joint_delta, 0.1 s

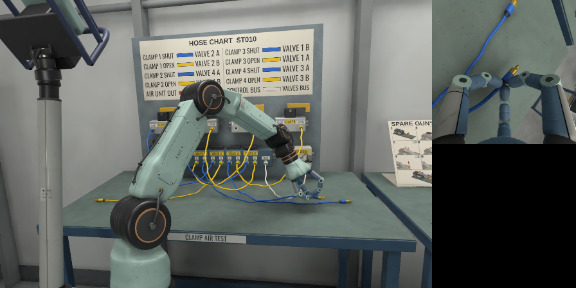R joints 42 26 88 -26 46 139, 361 -476 52, -11 -49 -87, -94 -23 24, 9, tips 0 -12 132, 14 8 130, -7 5 132. Torso joints 151. Base. Camera -699 -310 463, 97 16 -19, 15 -99 -4

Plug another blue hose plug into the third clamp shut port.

R499485509504492478491t500502498i500500500m504496497 B500500500
